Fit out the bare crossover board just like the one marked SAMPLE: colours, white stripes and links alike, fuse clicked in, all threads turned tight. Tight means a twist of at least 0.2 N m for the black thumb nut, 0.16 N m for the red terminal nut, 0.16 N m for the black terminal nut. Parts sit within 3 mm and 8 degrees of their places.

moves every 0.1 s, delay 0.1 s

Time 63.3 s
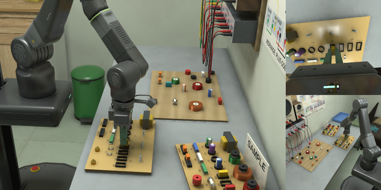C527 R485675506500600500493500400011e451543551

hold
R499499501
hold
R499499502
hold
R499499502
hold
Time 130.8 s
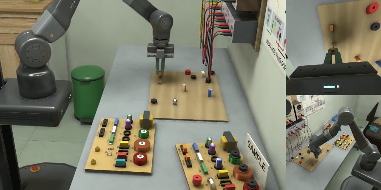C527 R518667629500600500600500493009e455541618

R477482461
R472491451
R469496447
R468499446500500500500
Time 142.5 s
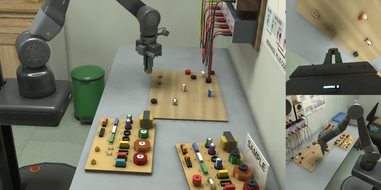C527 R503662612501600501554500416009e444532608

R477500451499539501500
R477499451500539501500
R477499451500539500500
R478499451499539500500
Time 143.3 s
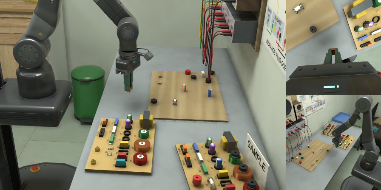C527 R484662570500600500443500418009e435527588

R478500451500539500500
R478500450499539501500
R477499450499539501500
R478500451499539500500
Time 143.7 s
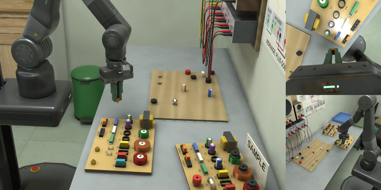C527 R474662549500600501407500463009e433526579

R479505453499537500500
R480511457499532500500
R486518468499519500500
R492524482
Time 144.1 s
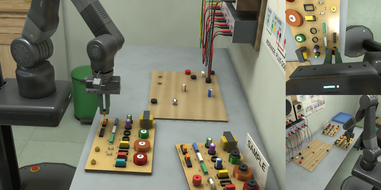C527 R466667531500600501400500507009e434529568

R498524493
R499519498
R500511500
R500504501500500500500
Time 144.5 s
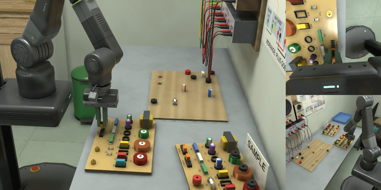C527 R465675529500600500400500507009e441533563

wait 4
R500499501
R500499502
hold
hold
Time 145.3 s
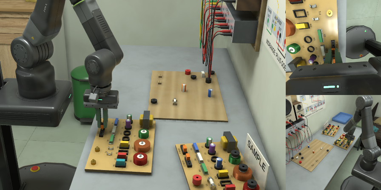C527 R466675530500600500400500507009e442533563

hold
R499501500
R499502500
R499504500
R499505501
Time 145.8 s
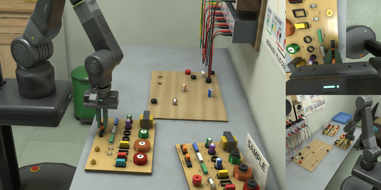C527 R465676529500600500400500507009e442534562

R499505501
R500505501
hold
hold
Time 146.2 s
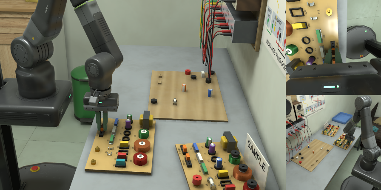C527 R465678529500600500400500507009e444535561

R499501501500501500510
hold
R499501501500500500500
hold
hold
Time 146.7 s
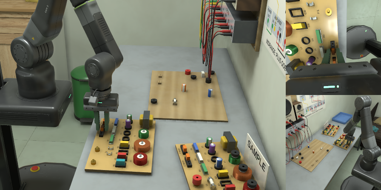C527 R465678530500600500400500507019e444535561

hold
R500492500
R500483501
R502476503
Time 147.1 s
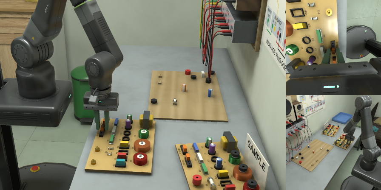C527 R465674530500600500400500507019e441533563

R507473507500500500505
R521476518
R534483529
R543491537
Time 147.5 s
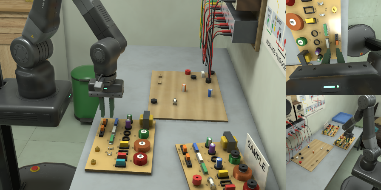C527 R476665538500600500400500507024e437529571

R547497540
R549500541
R549500541
R549500542
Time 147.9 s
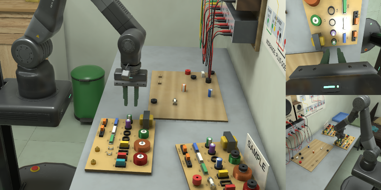C527 R495665554499600499400499508024e446532580

R549500542
R548500541
R548501541501499499500
R547502539
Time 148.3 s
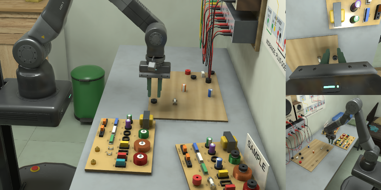C527 R518665573500600500400500507024e456538589

R543505536
R533513529500500500500
R523521520
R512522510
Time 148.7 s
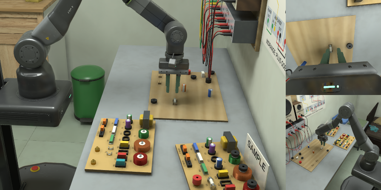C527 R531670584499600499400499507024e467546596

R503518502
R499510500
hold
hold
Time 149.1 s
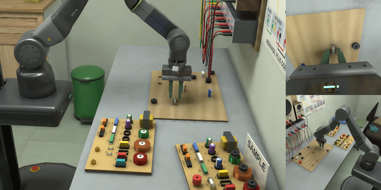C527 R532675585500600500400500507024e470549596

hold
hold
R499499499
hold
R499499499
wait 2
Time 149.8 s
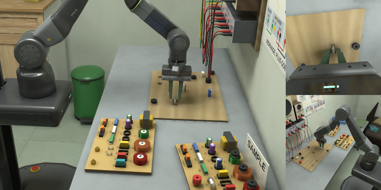C527 R532675584500600500400500507024e470549596

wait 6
R499505501
R499511502
R499513502
R500510501
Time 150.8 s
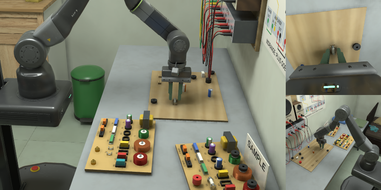C527 R532679585500600500400500507024e472551596

R499506500
hold
hold
R500499500500500499483
